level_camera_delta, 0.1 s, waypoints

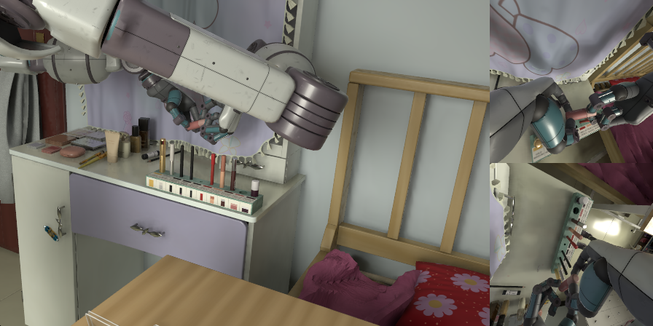R -98 357 1331, -79 40 46, 7 81 -59, 6, tips 21 39 133, 27 74 134, 9 56 78. L -124 382 1348, 38 62 -69, -55 -44 -71, 5, tips 25 -41 131, 27 -75 136, 9 -56 78. Base. Camera 551, 3 33 94, 100 -8 0

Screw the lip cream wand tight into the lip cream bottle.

R500500500500500501494t501502499i500498499m500500500 L500500500500500500495t500489497i502514492m500500500 B500500500
